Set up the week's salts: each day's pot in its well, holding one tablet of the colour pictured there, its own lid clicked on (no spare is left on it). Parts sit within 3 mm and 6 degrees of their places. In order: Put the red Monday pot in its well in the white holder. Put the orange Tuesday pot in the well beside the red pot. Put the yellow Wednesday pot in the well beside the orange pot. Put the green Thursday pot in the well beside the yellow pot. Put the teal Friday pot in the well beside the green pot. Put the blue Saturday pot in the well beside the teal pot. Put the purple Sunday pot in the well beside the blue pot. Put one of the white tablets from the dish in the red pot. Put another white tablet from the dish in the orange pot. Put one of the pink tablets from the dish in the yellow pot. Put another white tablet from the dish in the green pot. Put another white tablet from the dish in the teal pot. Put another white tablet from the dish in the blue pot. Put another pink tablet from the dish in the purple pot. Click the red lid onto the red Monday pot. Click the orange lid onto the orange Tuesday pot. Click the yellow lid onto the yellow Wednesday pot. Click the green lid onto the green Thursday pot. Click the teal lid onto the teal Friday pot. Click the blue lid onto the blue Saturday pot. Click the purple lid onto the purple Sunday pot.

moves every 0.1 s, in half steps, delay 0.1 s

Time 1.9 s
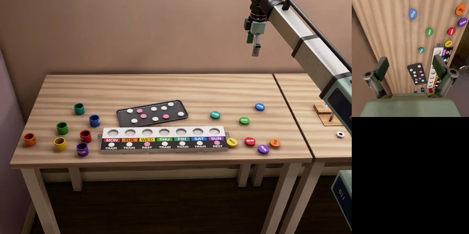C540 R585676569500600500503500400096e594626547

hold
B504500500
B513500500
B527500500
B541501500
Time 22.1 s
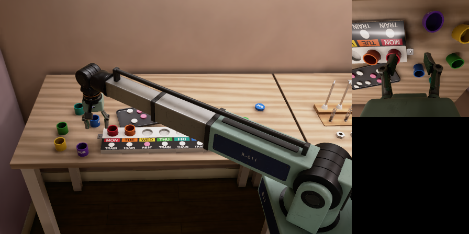C540 R428729507501600500400501495062e449672493

R357510459
R363512461
R385518469
R413522477
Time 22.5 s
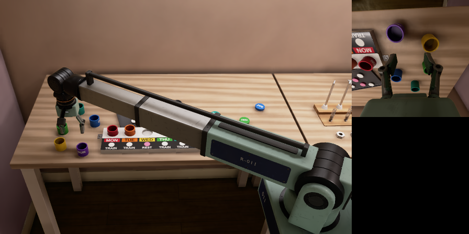C540 R406730501501600500400501495062e427673489

R448520485
hold
hold
hold
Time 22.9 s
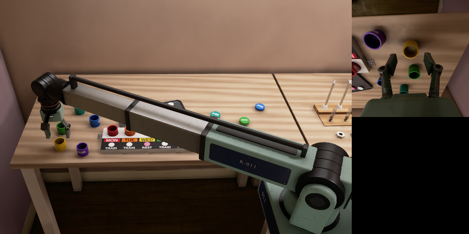C540 R395733498501600500400501495062e417676486

hold
R502528501
R503552503
R503558503
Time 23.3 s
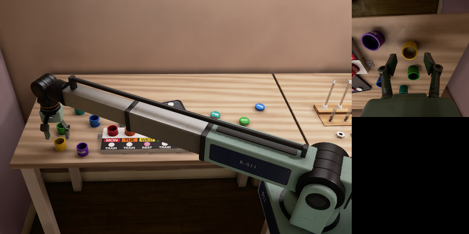C540 R395735498500600500400500495062e417676486

R502544501
hold
R500510500
hold
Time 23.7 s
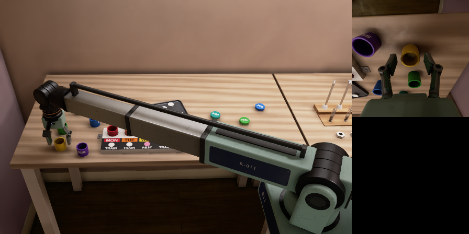C540 R395741498500600500400500495062e417683487

R500502500500500500473
hold
hold
hold
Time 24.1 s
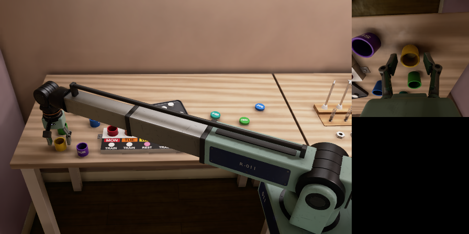C540 R395742498500600500400500495053e417683487

hold
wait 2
R500500500500500500492
hold
hold
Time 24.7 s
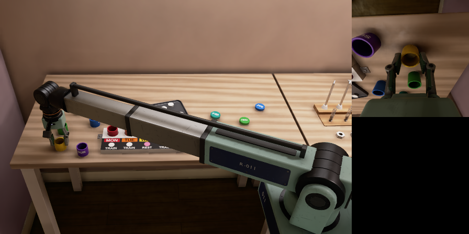C540 R395742498500600500400500495041e417683487

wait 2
R504480501
R513456503
R542432509
R574422518
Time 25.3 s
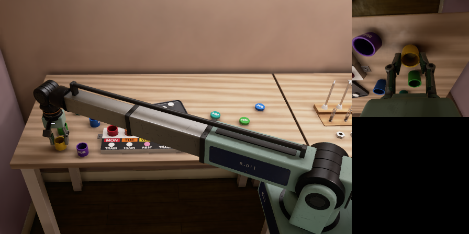C540 R395740498500600500400500495041e418681487

R607432525
R632450529
R646470531
R652482533
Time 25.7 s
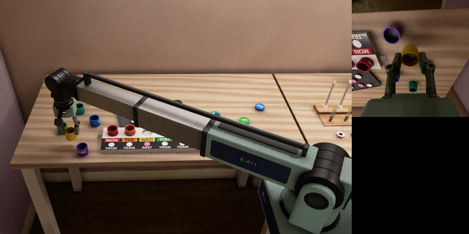C540 R409729501500600500400500495041e431672489

R656490534
R655494536
R656494534
R655494536
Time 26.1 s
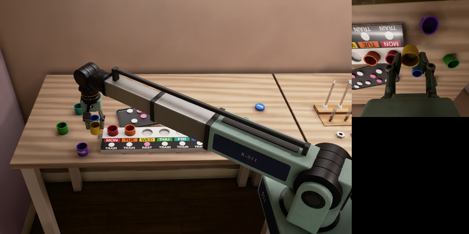C540 R433727507500600500400500495041e453670493

R655494533
R654496535
R652502533
R645510533
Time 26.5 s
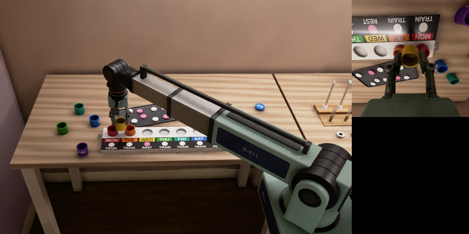C540 R456726512500600500400500495041e476669496

R617524525
R584534518
R548530511
R523518506
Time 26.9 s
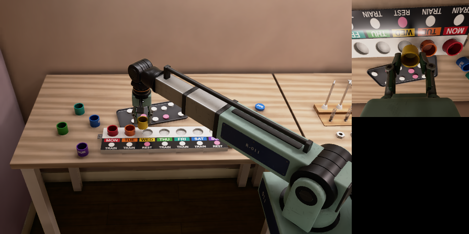C540 R476728516500600500400500495041e494671499

hold
hold
hold
R500520500
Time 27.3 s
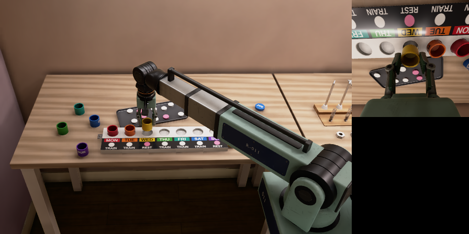C540 R479731517500600500400500495041e496673499

R498538499
R498548499
R498546499
R500534500
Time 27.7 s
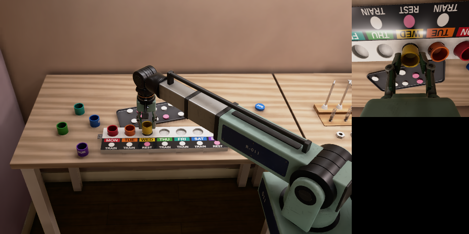C540 R479736517500600500400500495041e496677499

R500524500500500500514
hold
hold
R500502500
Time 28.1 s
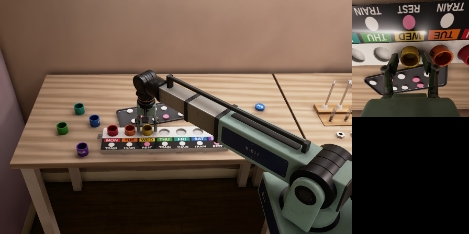C540 R479740517500600500400500495055e496681499

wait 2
R500482500
R497460500
R477436502
R451426503500500500507
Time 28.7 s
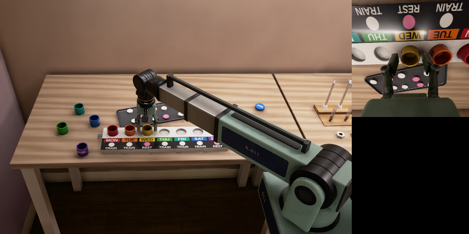C540 R479738517500600500400500495055e496679499

R415442505
R386466506
R367488509
R357498508
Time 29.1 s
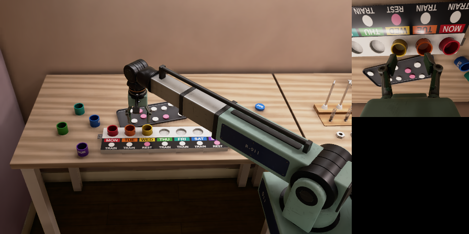C540 R469728518500600500400500495062e487671500

R356502510
R355504509
R355506509
R355506509
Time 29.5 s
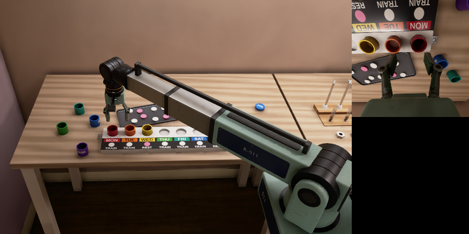C540 R447728519501600500400501495062e466671503

R355506509
R356504507
R356504507
R356504507
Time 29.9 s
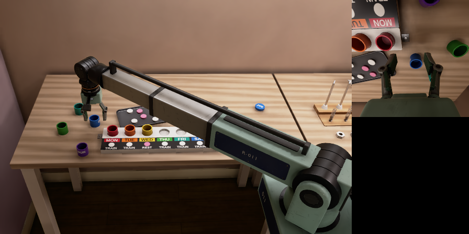C540 R424729520501600500400501495062e444672506

R359508510
R366512508
R390518507
R415522505
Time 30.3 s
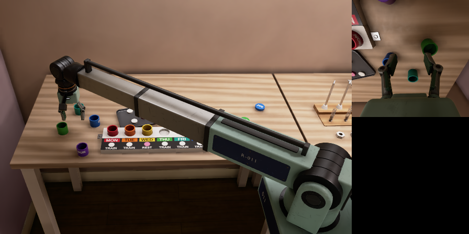C540 R403730522501600500400501495062e423673508

R449518502
hold
hold
hold
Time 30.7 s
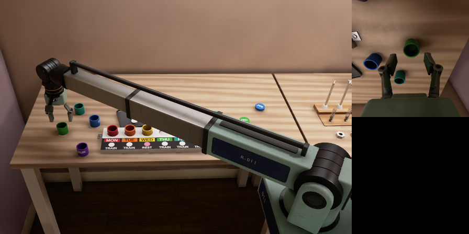C540 R392733522501600500400501495062e413676509

hold
R500528497
R498552493
R498558493
R499546494
